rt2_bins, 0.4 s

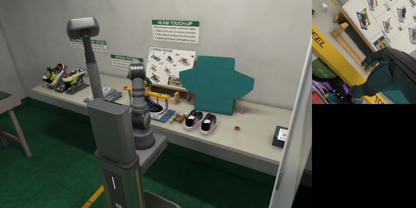R 449 220 198, 0 -7 -100, 100 1 0, 52, tips 13 7 105, 18 71 105, 3 72 105. Base. Camera -803 -696 922, 73 49 -48, 53 -85 -7

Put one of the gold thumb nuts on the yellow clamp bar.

0 128 128 134 128 128 128 95 128 128 128 128 128 128 128 128 128 128 128 128
